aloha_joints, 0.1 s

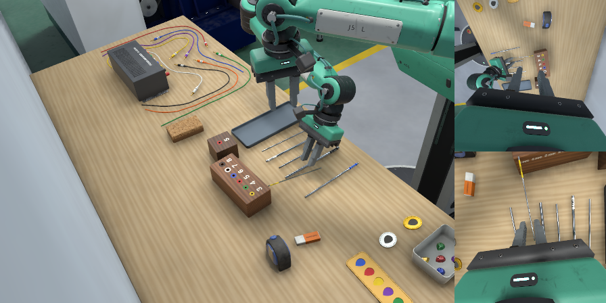R joints 91 21 -101 115 61 -80 93, 538 -5 72, 41 4 -91, 8 -100 0, 18. L joints 123 14 -107 67 122 -96 122, 659 62 373, 0 0 -100, 96 -29 0, 34. Torso joints 618. Camera 1028 632 907, -27 -66 -70, -87 47 -11
[2.147, 0.249, -1.868, 1.168, 2.131, -1.669, 2.135, 0.31, 1.582, 0.372, -1.761, 2.001, 1.062, -1.403, 1.629, 0.16, 0.618]

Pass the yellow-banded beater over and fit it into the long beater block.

[2.149, 0.248, -1.867, 1.166, 2.133, -1.672, 2.134, 0.31, 1.561, 0.368, -1.752, 1.945, 1.153, -1.387, 1.564, 0.16, 0.617]
